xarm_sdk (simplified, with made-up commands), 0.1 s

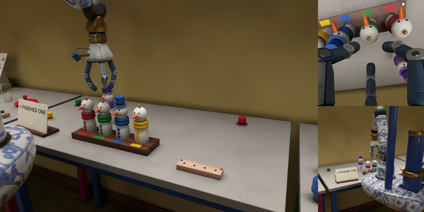R 358 -245 192, -1 0 -100, 89 45 -1, 45, tips 0 -30 147, 27 16 146, -26 15 147. Base. Camera -455 -538 392, 94 12 -31, 11 -99 -4
arm.set_servo_cartesian([357.6, -245.2, 191.8, -179.4, -0.2, 116.8])
arm.set_gripper_position(268)
arm.move_thumb(0.0, -30.3, 146.6)
arm.move_index(26.5, 15.5, 146.5)
arm.move_middle(-26.3, 14.8, 146.5)
base.move(0.0, 0.0, 0.0)

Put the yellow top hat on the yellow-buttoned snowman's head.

arm.set_servo_cartesian([384.8, -197.2, 184.9, -179.9, -0.4, 123.8])
arm.set_gripper_position(273)
arm.move_thumb(0.0, -30.5, 146.6)
arm.move_index(26.0, 15.4, 146.4)
arm.move_middle(-26.5, 14.8, 146.5)
base.move(-0.1, -0.1, 0.0)
